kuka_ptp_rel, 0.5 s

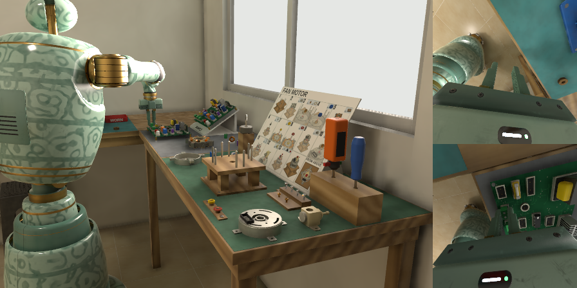R joints 100 0 -105 41 -107 93 -29, 642 -54 51, -1 0 -100, 66 -75 -1, 13. L joints 91 60 -83 123 120 -111 -1, 434 254 95, 0 0 -100, 99 -17 0, 32. Torso joints 237. Base. Camera -940 -1010 389, 91 35 -24, 36 -93 -1

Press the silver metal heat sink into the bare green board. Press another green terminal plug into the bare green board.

R: PTP_REL {A1 -1.65, A2 0.73, A3 0.14, A4 0.74, A5 -0.37, A6 -2.25, A7 1.49}
R: GRIP(0.0)
L: PTP_REL {A1 -0.01, A2 -0.16, A3 -0.01, A4 -0.28, A5 0.04, A6 -0.03, A7 -0.11}
